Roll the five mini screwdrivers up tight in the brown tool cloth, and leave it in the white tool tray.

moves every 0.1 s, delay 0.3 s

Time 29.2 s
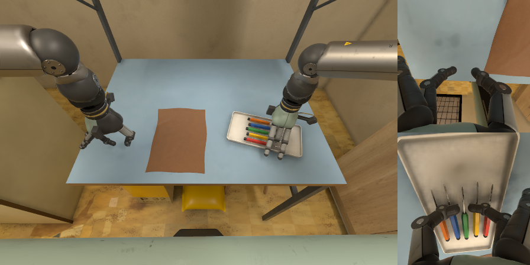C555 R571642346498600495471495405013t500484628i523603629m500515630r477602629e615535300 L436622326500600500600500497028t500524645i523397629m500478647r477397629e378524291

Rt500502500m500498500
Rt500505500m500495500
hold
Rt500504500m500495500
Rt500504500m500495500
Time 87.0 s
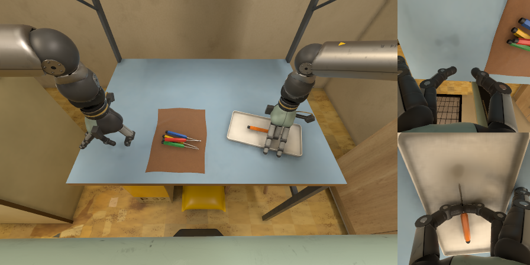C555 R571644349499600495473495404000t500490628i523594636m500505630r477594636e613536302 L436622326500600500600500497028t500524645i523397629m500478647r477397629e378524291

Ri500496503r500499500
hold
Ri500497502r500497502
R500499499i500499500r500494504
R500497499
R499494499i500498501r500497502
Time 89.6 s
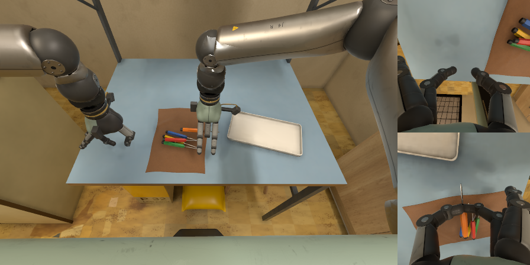C555 R508633343499599490492490401000t500492628i523582643m500504630r477586641e568532320 L436622326500600500600500497028t500524645i523397629m500478647r477397629e378524291

R491510498
R496509499
R499506499
hold
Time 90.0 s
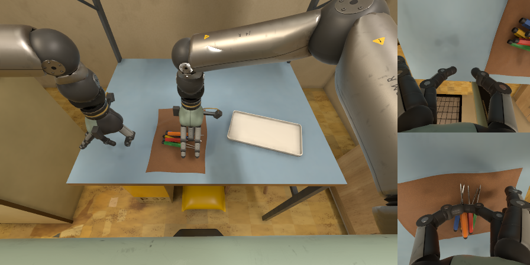C555 R494636342499599489494489401000t500492628i523582643m500504630r477586641e557536322 L437623326500600500600500497028t500524645i523397629m500478647r477397629e378524291

R501499499
hold
hold
hold
hold
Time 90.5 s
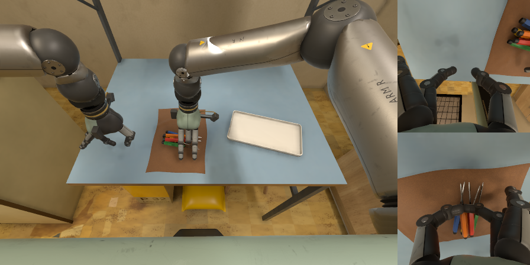C555 R492640342499599490494489401000t500492628i523582643m500504630r477586641e555538322 L437623326500600500600500497028t500524645i523397629m500478647r477397629e378524291

R502499500
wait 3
Rt500501499m500497498
Rt500501500m500499500
Rt500499500m500501500
hold
Rt500498500m500502500
Rt500498500m500502500
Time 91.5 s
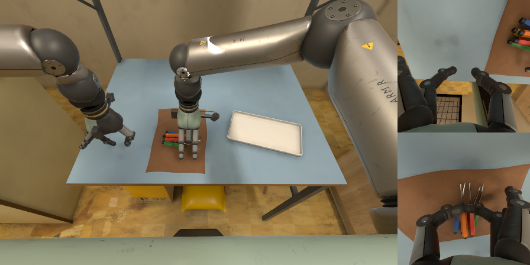C555 R492639342499599490494489401000t500492628i523582643m500504630r477586641e556538322 L437623326500600500600500497028t500524645i523397629m500478647r477397629e378524291

Rt500494500m500505500
Rt500491501i500510494m500509500r500508495
Rt500493500i500513492r500510493
Rt500496500i500513491r500513490
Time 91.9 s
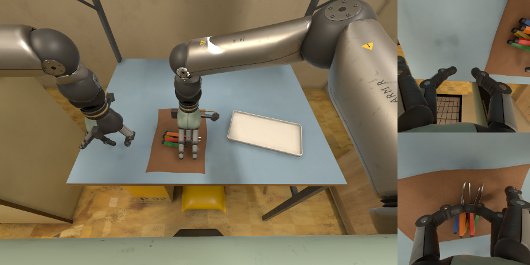C555 R492639342499599490494489401000t500491629i523582643m500506630r477586641e556538322 L437623326500600500600500497028t500524645i523397629m500478647r477397629e378524291

Ri500512491
Ri500509493r500508493
Rr500506495
Rr500506495
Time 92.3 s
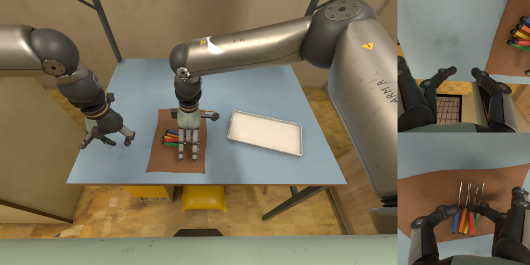C555 R492639342499599490494489401013t500483629i523593637m500514630r477594636e556538322 L437623326500600500600500497028t500524645i523397629m500478647r477397629e378524291

R501498499t500501500i500501499
R501497500r500503497
R501493500
R501489498
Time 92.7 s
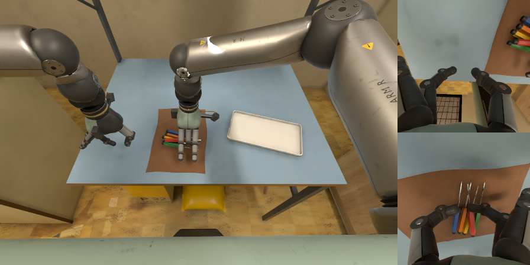C555 R492639342499599490494489401014t500483629i523602630m500515631r477600632e556538322 L437623326500600500600500497028t500524645i523397629m500478647r477397629e378524291

R502486495501498500500r500503497
R502484493501494500500
R503483489501490500500
R505484485501486500500
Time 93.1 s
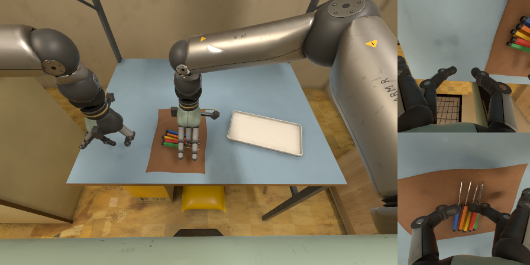C555 R492637342499599490494490401014t500483629i523603629m500515631r477600632e556536322 L437623326500600500600500497028t500524645i523397629m500478647r477397629e378524291

R506484483502484500500
R506484481502483500500
R506484481502482500500
R506485481502482500500e505481494
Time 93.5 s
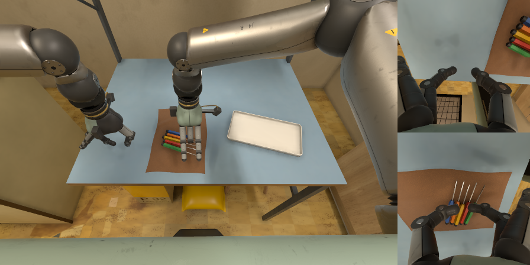C555 R493631339500600491505491401014t500484629i523603629m500515631r477600631e558531321 L437623326500600500600500497028t500524645i523397629m500478647r477397629e378524291

R505488485501486500500e504485495
R503493492500493500500
hold
hold
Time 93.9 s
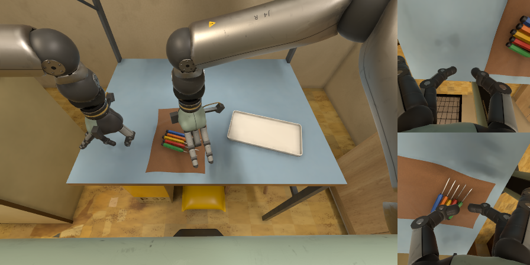C555 R495624330502600495535495406014t500484629i523603629m500515631r477601631e561523319 L437623326500600500600500497028t500524645i523397629m500478647r477397629e378524291

hold
hold
hold
R501499498
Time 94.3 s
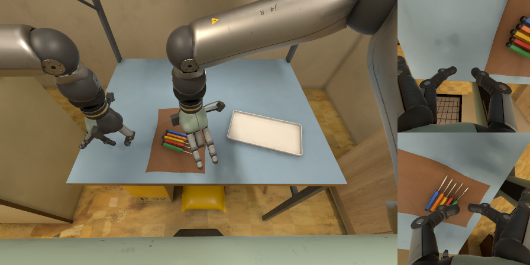C555 R496622328502600495540495409014t500484629i523603629m500515631r477601631e562521318 L436622326500600500600500497028t500524645i523397629m500478647r477397629e378524291

hold
hold
hold
Rt500494506m500506505
Rt500478516m500523515
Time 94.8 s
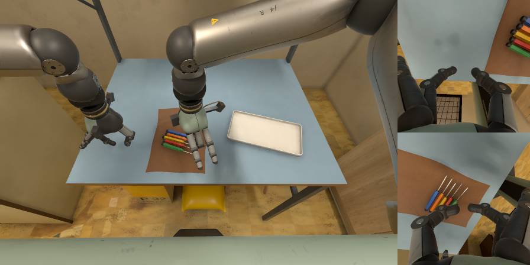C555 R496622328502600495540495409014t500484629i523603629m500515631r477601631e562521318 L437622326500600500600500497028t500524645i523397629m500478647r477397629e378524291

Rt500458519m500544518
Rt500451512m500552511
Rt500458502m500538502
Rm500521497
Rt500486497
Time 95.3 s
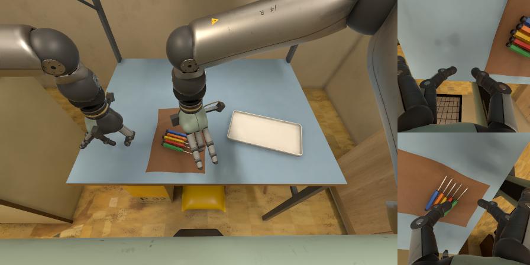C555 R496622328502600495540495409067t500459646i523603629m500544648r477601631e562521318 L437622326500600500600500497028t500524645i523397629m500478647r477397629e378524291

hold
R501500499500499500500t500501500m500499500r500502498
R502501495501493501500t500511500m500495500 L507500496499500500500
R503502490502486501500t500511500m500492500 L513502491
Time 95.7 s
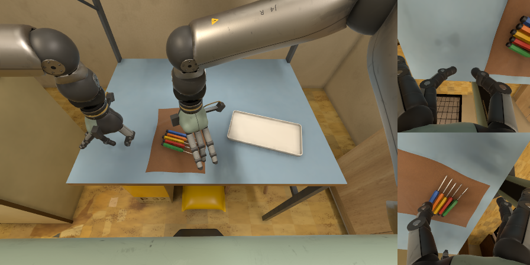C555 R496622328502600495540495409126t500427645i523603629m500573647r477601631e562521318 L437622326500600500600500497028t500524645i523397629m500478647r477397629e378524291

R504503487502483501500t500510499m500490500 L517503489498501500500
R504503486502482500500t500508499m500490499 L518503489498501499500
R504503487502481500500t500507500m500489500 L518503489497500499500
R504503487502481501500t500506500m500489500 L517503489
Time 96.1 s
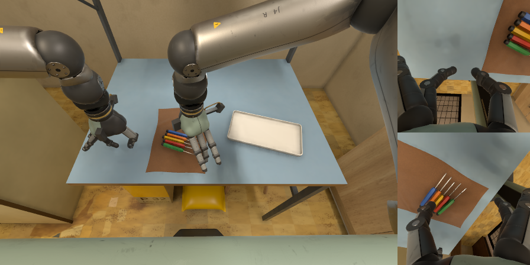C555 R496623326502600497552497415115t500435646i523603629m500567647r477600632e562521318 L440623324500600499600500497028t500524645i523397629m500478647r477397629e380523292

R504503487502482501500t500505500m500489500 L517503489498501499500
R505503487502482500500t500506500m500489500 L518503489497501499500
R505503487503481500500t500507500m500489500 L517503490
R504503488503482501500t500508500m500488500 L517503490498500500500
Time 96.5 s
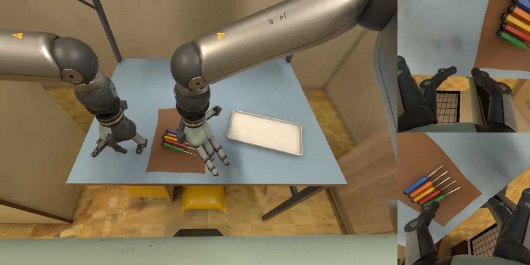C555 R497624320502600501574499433095t500442645i523603629m500554647r477600632e563520317 L447625320501600495600499496028t500524645i523397629m500478647r477397629e384524297

R504503487502482501500t500508500m500488500 L517504489498501499500
R505503487502482501500t500508500m500488500e501496498 L517503489498501499500e513500510
R505503487502482500500t500508499m500488500 L516504490498501499500
R504503487502481500500t500509500m500488500 L515505491498501500500
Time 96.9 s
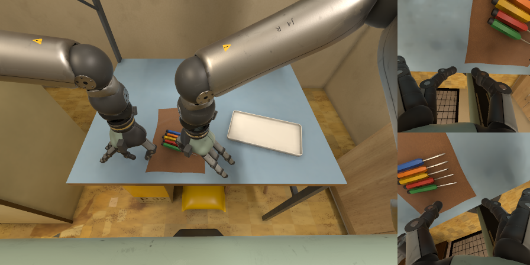C555 R499626315500600505590502456075t500449646i523603629m500541647r477600632e563519317 L454627315502600491600498495028t500524645i523397629m500478647r477397629e388525301

R503504489502482501500t500509500m500489500 L511505493498500500500
R503506490501485501500t500509500m500495500 L506505496
R503508493501491500500t500510500m500496500 L502506498
R502510496501496500500t500511500 L501506499
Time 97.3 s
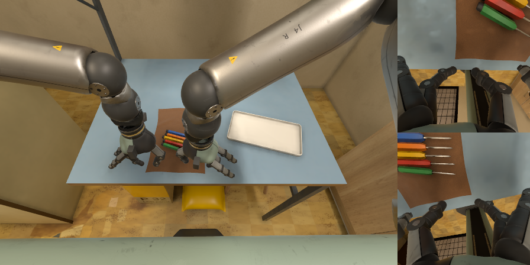C555 R500628310498600508599503483053t500457645i523603629m500528647r477600632e563517316 L461629311502599488600497494028t500524645i523397629m500478647r477397629e394525305

R501507497t500512500 L500504499
Rt500503499m500495499
R501500499t500509497i500497503m500484495r500500499
Rt500503500i500499500m500501500r500503497 L501499499
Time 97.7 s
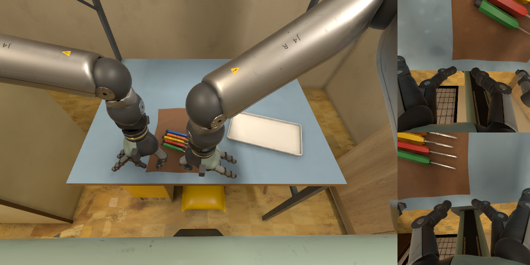C555 R501632308497600509600504495037t500468645i523603629m500523647r477600632e563519317 L461632311502599488600497494028t500524645i523397629m500478647r477397629e395527307

Rt500502500m500501500r500503497
Rt500502501i500501499m500509502r500504496
hold
R500499500i500502498m500503501 L501499499
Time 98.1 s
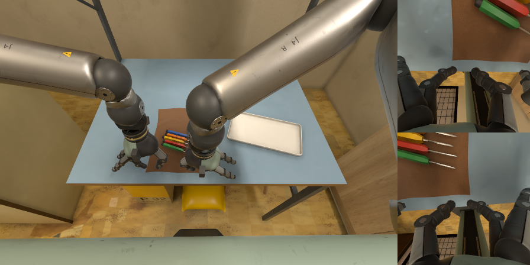C555 R501632308497600509600504495023t500475644i523601631m500515645r477598633e563520317 L461632311502599488600497494028t500524645i523397629m500478647r477397629e395528307

Ri500504497
hold
Rr500506494
Ri500501499
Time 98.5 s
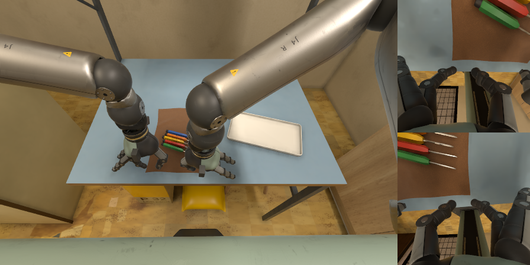C555 R501632308497600509600504495028t500476645i523600632m500522646r477598633e563520317 L461632311502599488600497494028t500524645i523397629m500478647r477397629e395528307

Rt500499501m500501501
Rt500488504m500512503r500504496
Rt500470505m500530504
Rt500456501m500541501r500503498
Rt500458497m500541497r500502498
